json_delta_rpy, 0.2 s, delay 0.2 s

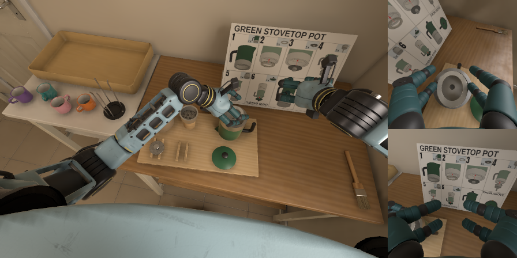R 517 -226 255, 81 14 -57, 17 -98 0, 32, tips 19 -24 109, 19 24 109, -19 24 109, -19 -24 109. L 477 -84 159, 24 -72 -65, -95 -33 1, 60, tips 18 38 131, 19 -38 131, -19 -38 131, -19 38 131. Base. Head 8 62. Camera 117 7 673, 46 7 -88, 14 -99 0

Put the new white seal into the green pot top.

{"left": {"position": {"x": 0.6, "y": 0.2, "z": -2.7}, "grip": 0.54, "middle": {"middle_x": 0.0, "middle_y": -0.5, "middle_z": 1.2}}}
